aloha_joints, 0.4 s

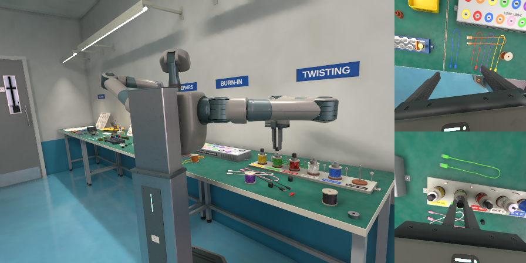R joints 81 74 -78 126 -90 94 -113, 451 -400 130, 0 0 -100, -27 -96 0, 20. L joints -9 118 16 120 117 -80 34, 430 447 283, 0 0 -100, 0 -100 0, 128. Torso joints 666. Base. Camera -865 -707 456, 83 53 -16, 53 -84 -6
[-0.160, 2.066, 0.274, 2.102, 2.041, -1.401, 0.601, 1.00, 1.413, 1.299, -1.357, 2.206, -1.569, 1.643, -1.970, 0.16, 0.666, 0.000, 0.000, 0.000]

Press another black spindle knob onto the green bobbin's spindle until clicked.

[-0.160, 2.066, 0.274, 2.102, 2.041, -1.401, 0.601, 1.00, 1.372, 1.299, -1.375, 2.205, -1.612, 1.603, -1.973, 0.00, 0.666, 0.000, 0.000, 0.000]
